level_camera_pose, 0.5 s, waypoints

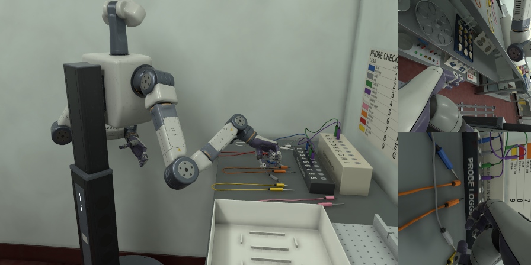R 291 546 1230, 30 77 -57, 89 0 46, 11, tips 18 29 106, 18 66 108, 6 43 74, -10 40 66, -21 39 59. L -299 576 1449, -24 3 -97, -87 -46 20, 96, tips 15 12 123, 21 -106 124, 4 -106 125, -13 -107 122, -28 -104 102. Base. Camera 591, 0 31 95, 100 -1 0
R573636558530577443589500546011t500500500i500500500m500500500r500500500l500500500 L425644612476503403413454520096t500500500i500500500m500500500r500500500l500500500 B500500500

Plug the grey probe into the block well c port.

R574645554528576442590500544011m500500499r500500499
